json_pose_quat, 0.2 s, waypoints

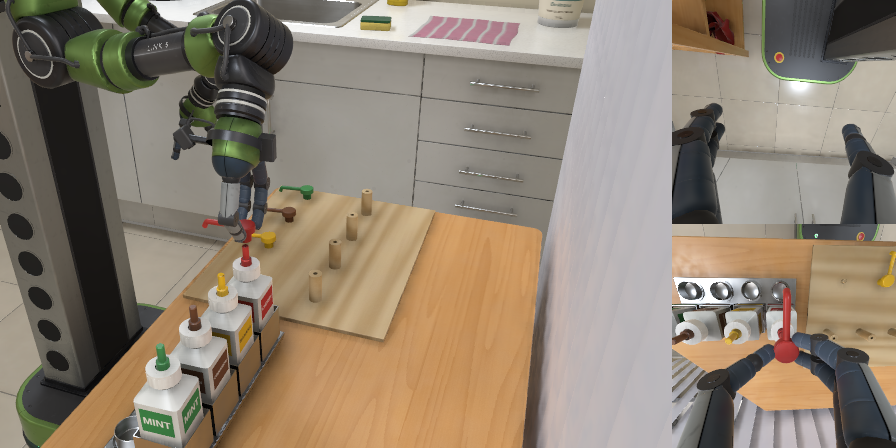R 519 -354 973, -3 5 -100, -10 99 5, 17, tips 0 -17 144, 12 17 146, -12 17 146. L 121 222 760, 0 0 -100, -100 0 0, 126, tips 0 75 145, 12 -74 147, -12 -74 147. Base. Camera 856 -996 1394, -27 82 -50, 95 32 1
{"right": {"position": [0.519, -0.354, 0.973], "rotation": [0.014, 0.051, -0.998, -0.024], "gripper": 0.017, "thumb": [0.000, -0.017, 0.144], "index": [0.012, 0.017, 0.146], "middle": [-0.012, 0.017, 0.146]}, "left": {"position": [0.121, 0.222, 0.760], "rotation": [0.001, 0.707, -0.707, -0.001], "gripper": 0.126, "thumb": [0.000, 0.075, 0.145], "index": [0.012, -0.074, 0.147], "middle": [-0.012, -0.074, 0.147]}, "base": [0.000, 0.000, 0.000]}

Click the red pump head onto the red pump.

{"right": {"position": [0.519, -0.356, 0.960], "rotation": [0.013, 0.052, -0.998, -0.023], "gripper": 0.003, "thumb": [0.000, 0.001, 0.136], "index": [0.012, 0.002, 0.141], "middle": [-0.012, 0.002, 0.141]}}
